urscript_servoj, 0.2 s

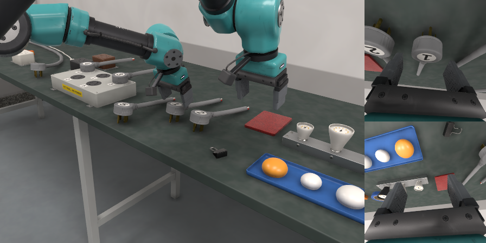R joints 14 31 89 -28 43 17, 667 -507 181, 25 -7 -97, 26 97 0, 80. L joints -34 80 39 -28 54 31, 800 -227 80, 34 -10 -94, 27 96 0, 80. Camera -27 -646 432, 82 39 -43, 45 -89 3
servoj([0.2362, 0.5351, 1.5586, -0.4966, 0.7507, 0.2938]) # right
rq_move(38) # right
servoj([-0.6014, 1.3996, 0.6893, -0.4849, 0.9509, 0.5361]) # left
rq_move(38) # left

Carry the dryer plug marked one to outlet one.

servoj([-0.5922, 1.4340, 0.6710, -0.4914, 0.9317, 0.5333]) # left
